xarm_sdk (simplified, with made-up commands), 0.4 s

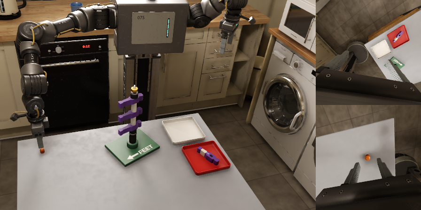R 518 -556 65, 0 0 -100, -99 -12 1, 50. L 401 278 428, 0 0 -100, 78 -63 0, 110. Camera 1638 -355 1050, -78 22 -58, 22 97 7
right.set_servo_cartesian([517.7, -556.0, 64.8, 179.7, -0.1, -82.9])
right.set_gripper_position(387)
left.set_servo_cartesian([401.4, 278.0, 427.7, 180.0, 0.1, 51.2])
left.set_gripper_position(850)

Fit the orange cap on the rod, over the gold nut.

right.set_servo_cartesian([517.9, -556.0, 60.8, 179.8, -0.3, -82.8])
left.set_servo_cartesian([401.1, 278.8, 427.8, 180.0, 0.1, 51.2])
